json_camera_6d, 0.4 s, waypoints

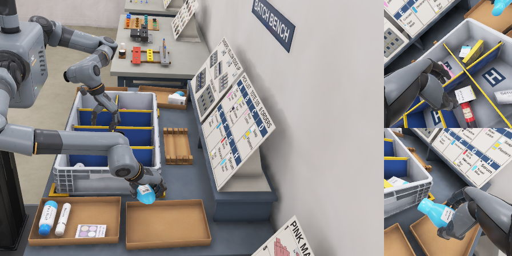R -156 210 1247, -18 76 63, 84 -21 50, 51, tips 17 11 124, 26 79 125, 6 79 125, -15 77 121. L -356 -12 1496, -36 83 43, -93 -28 -24, 51, tips 17 -13 124, 27 -80 125, 6 -80 124, -16 -81 121. Base. Camera 972, 9 -85 -52
{"right": {"position": [-0.156, 0.210, 1.247], "rotation": [-0.509, -0.621, 0.597, 0.841, -0.211, 0.497], "gripper": 0.051, "thumb": [0.017, 0.011, 0.124], "index": [0.026, 0.079, 0.125], "middle": [0.006, 0.079, 0.125], "ring": [-0.015, 0.077, 0.121]}, "left": {"position": [-0.356, -0.012, 1.496], "rotation": [0.079, 0.487, -0.870, -0.931, -0.275, -0.239], "gripper": 0.051, "thumb": [0.017, -0.013, 0.124], "index": [0.027, -0.080, 0.125], "middle": [0.006, -0.080, 0.124], "ring": [-0.016, -0.081, 0.121]}, "base": [0.000, 0.000, 0.000]}

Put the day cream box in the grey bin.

{"right": {"position": [-0.203, 0.176, 1.272], "rotation": [-0.772, -0.516, 0.372, 0.593, -0.371, 0.715], "gripper": 0.036, "thumb": [0.018, 0.022, 0.123], "index": [0.026, 0.073, 0.124], "middle": [0.006, 0.075, 0.124], "ring": [-0.015, 0.076, 0.121]}, "left": {"position": [-0.296, -0.062, 1.588], "rotation": [0.350, 0.459, -0.816, -0.898, -0.083, -0.432], "gripper": 0.051, "thumb": [0.017, -0.013, 0.124], "index": [0.027, -0.081, 0.125], "middle": [0.006, -0.080, 0.124], "ring": [-0.016, -0.081, 0.121]}, "base": [0.000, 0.000, 0.000]}
